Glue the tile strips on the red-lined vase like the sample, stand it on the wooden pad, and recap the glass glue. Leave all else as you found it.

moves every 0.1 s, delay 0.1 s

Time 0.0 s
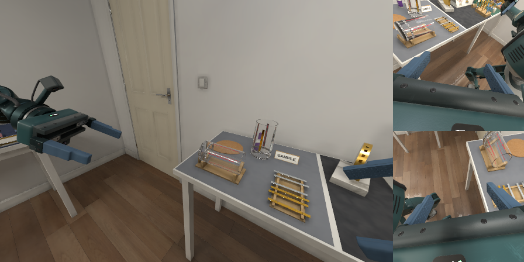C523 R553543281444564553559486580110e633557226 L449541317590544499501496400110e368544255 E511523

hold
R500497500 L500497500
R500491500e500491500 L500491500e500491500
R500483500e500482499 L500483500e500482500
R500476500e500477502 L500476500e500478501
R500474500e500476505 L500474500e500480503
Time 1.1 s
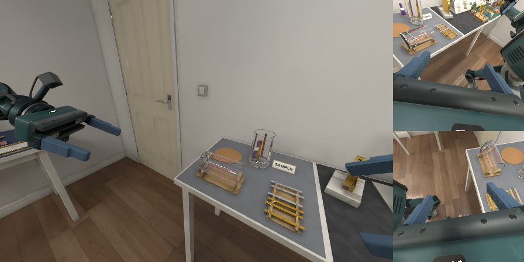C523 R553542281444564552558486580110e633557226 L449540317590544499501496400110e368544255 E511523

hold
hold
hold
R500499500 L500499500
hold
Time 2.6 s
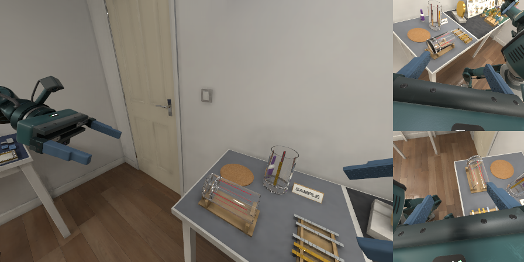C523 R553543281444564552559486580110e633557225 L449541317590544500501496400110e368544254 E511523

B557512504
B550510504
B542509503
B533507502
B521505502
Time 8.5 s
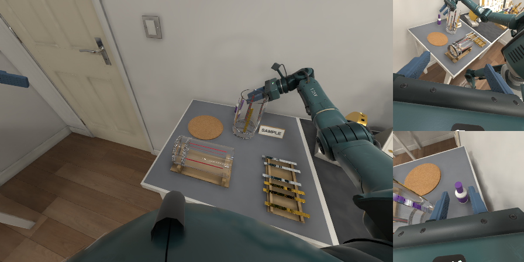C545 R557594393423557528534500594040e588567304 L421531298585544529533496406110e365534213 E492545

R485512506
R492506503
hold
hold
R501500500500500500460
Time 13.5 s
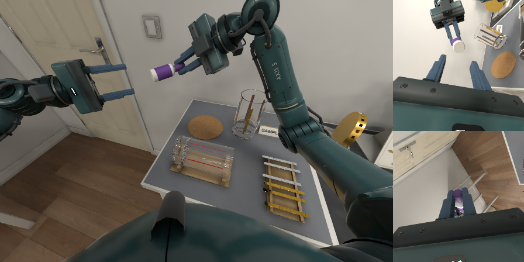C545 R484540346424558530535575444016e566568311 L458538332591500541507598484050e372563248 E492545

R492501495493505503500
R496500497497503501500
hold
R500500500
hold
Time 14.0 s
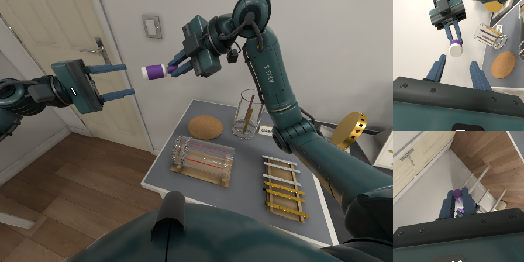C545 R482540344424558530529571436016e565568311 L458538332591500541507598484050e372562248 E492545

hold
B499501497
B497502493
B496503489
B496504487
B496504486
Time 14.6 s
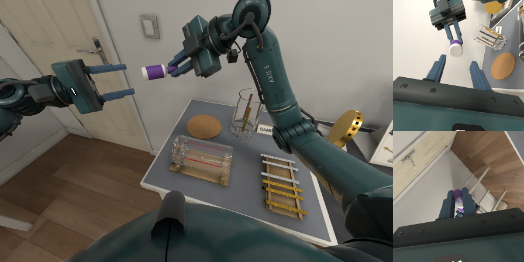C545 R482540344424558530529571436016e565568310 L458538332591500541507598484050e372563248 E492545

B496503487
B497502490
B499502494
hold
hold
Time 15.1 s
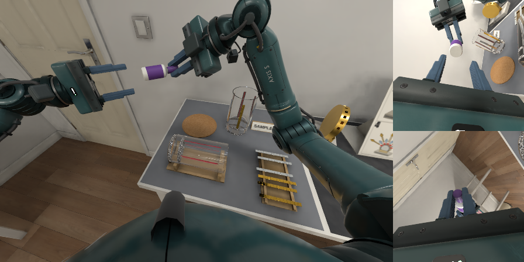C545 R482540344424558530529571436016e565568311 L458538332591500541507598484050e372563248 E492545

B499500499
hold
B499500497
B499501497
B499501496
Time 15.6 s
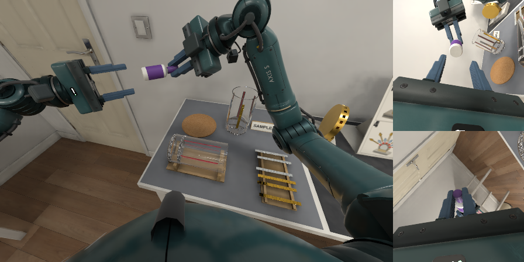C545 R482540344424558530529571436016e565568311 L458538332591500541507598484050e372562248 E492545

B499501496
B499501495
B499502495
B498502494
B498502494
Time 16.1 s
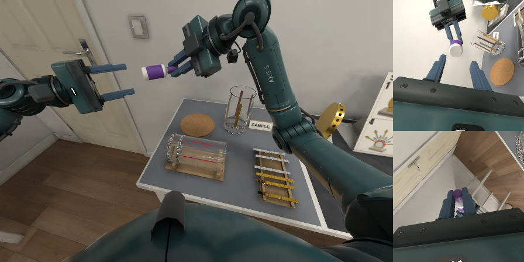C545 R482540344424558530529571436016e565568311 L458538332591500541507598484050e372562248 E492545

B498502493
B498502493
B498502493
B498502492
B498502492
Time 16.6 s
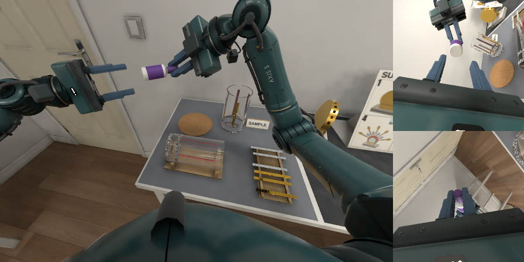C545 R482540344424558530529571436016e565568311 L458538332591500541507598484050e372563248 E492545

B497502492
B497502492
B497502491
B498503491
B498503491
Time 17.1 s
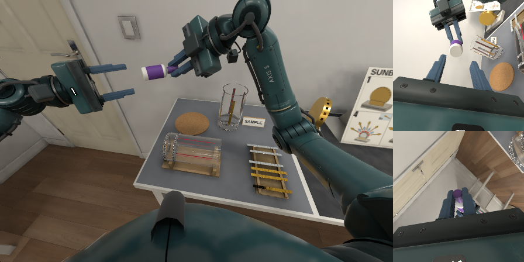C545 R482540344424558530529571436016e565568311 L458538332591500541507598484050e372562248 E492545

B497503491
B497502491
B497502491
B498502491
B498503491
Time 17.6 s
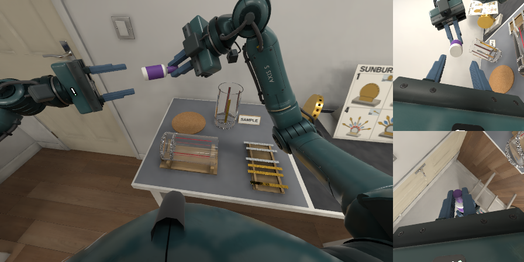C545 R482540344424558530529571436016e565568311 L458538332591500541507598484050e372562248 E492545

B497503491
B497502491
B498502492
B498502492
B498502492
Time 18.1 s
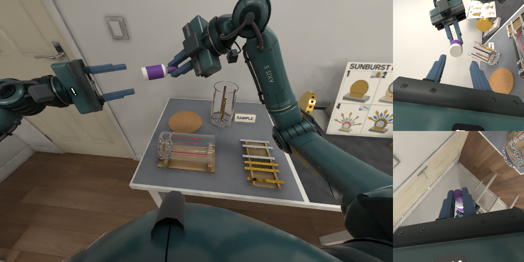C545 R482540344424558530529571436016e565568311 L458538332591500541507598484050e372563248 E492545

B498502492
B498502493
B498502494
B498502494
B498502494
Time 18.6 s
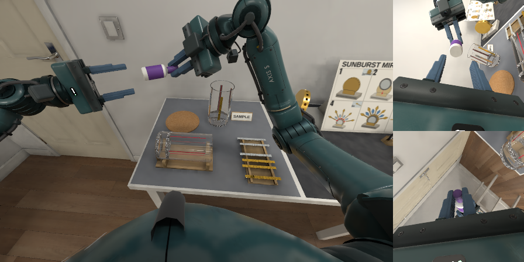C545 R482540344424558530529571436016e565568311 L458538332591500541507598484050e372562248 E492545

B498502495
B498501495
B499501496
B499501496
B499501497
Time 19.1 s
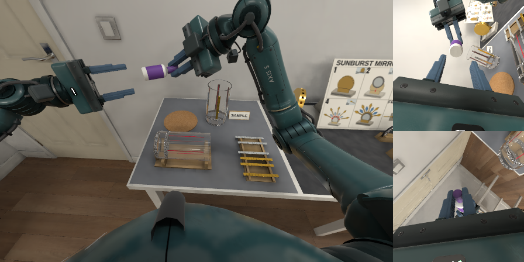C545 R482540344424558530529571436016e565568311 L458538332591500541507598484050e372563248 E492545

B499501498
B500500498
hold
hold
B499501499
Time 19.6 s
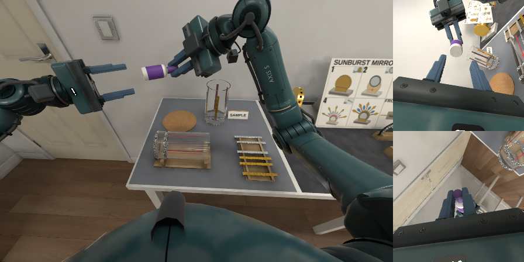C545 R482540344424558530529571436016e565568311 L458538332591500541507598484050e372562248 E492545

B498502495
B497503490
B496503487
B496504486
B496504487
